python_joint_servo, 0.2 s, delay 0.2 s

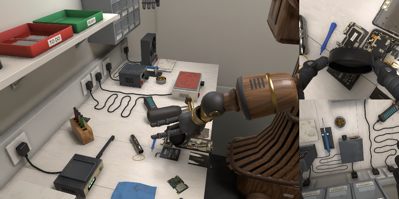R joints 89 -20 20 8 -111 -65, 703 30 1181, -7 12 -99, 3 99 12, 126, tips 0 -75 145, 23 74 147, 0 74 147, -23 74 147. L joints -22 66 89 90 -41 8, 471 541 823, 48 -25 -84, -83 -45 -34, 61, tips 0 42 145, 23 -103 129, 0 -37 148, -23 -103 129. Torso joints 787. Camera 370 1184 1402, 26 -80 -54, -96 -29 -3
right.servo_j([1.560, -0.358, 0.345, 0.139, -1.929, -1.136])
right.gripper.move(0.126)
right.move_thumb(0.000, -0.075, 0.145)
right.move_index(0.023, 0.074, 0.147)
right.move_middle(0.000, 0.074, 0.147)
right.move_ring(-0.023, 0.074, 0.147)
left.servo_j([-0.377, 1.160, 1.549, 1.577, -0.714, 0.148])
left.gripper.move(0.061)
left.move_thumb(0.000, 0.042, 0.145)
left.move_index(0.023, -0.103, 0.129)
left.move_middle(0.000, -0.037, 0.148)
left.move_ring(-0.023, -0.103, 0.129)
torso.move(0.787)

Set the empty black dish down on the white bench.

left.servo_j([-0.162, 1.034, 1.483, 1.019, -0.952, 0.152])
left.gripper.move(0.046)
left.move_thumb(0.000, 0.033, 0.144)
left.move_index(0.023, -0.105, 0.127)
left.move_middle(0.000, -0.022, 0.147)
left.move_ring(-0.023, -0.105, 0.127)
